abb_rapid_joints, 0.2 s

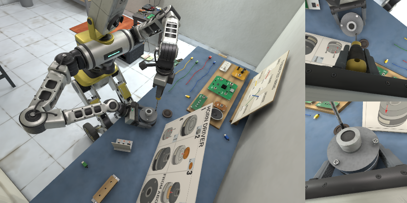R joints 83 55 -101 130 -153 32 58, 440 -51 804, 57 65 -50, 75 -66 0, 92. L joints 133 1 -117 65 -41 90 79, 457 -16 994, 0 0 -100, -43 90 0, 32. Torso joints 239. Base. Camera 749 -440 1538, -39 51 -77, 71 69 10
T_ROB_R: MoveAbsJ [82.8,55.3,-101.2,129.6,-153.0,32.1,58.4], vmax, fine, tool0;
T_ROB_R: g_MoveTo 92.3;
T_ROB_L: MoveAbsJ [132.7,0.8,-116.6,64.8,-41.1,89.9,78.9], vmax, fine, tool0;
T_ROB_L: g_MoveTo 32.2;
Set_torso [238.7];
Set_base [0.0,0.0,0.0];

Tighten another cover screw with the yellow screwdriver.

T_ROB_R: MoveAbsJ [83.0,55.2,-101.3,129.5,-152.7,31.7,58.0], vmax, fine, tool0;
T_ROB_R: g_MoveTo 88.1;
T_ROB_L: MoveAbsJ [129.5,2.1,-111.1,65.0,-46.7,92.0,52.6], vmax, fine, tool0;
T_ROB_L: g_MoveTo 17.6;
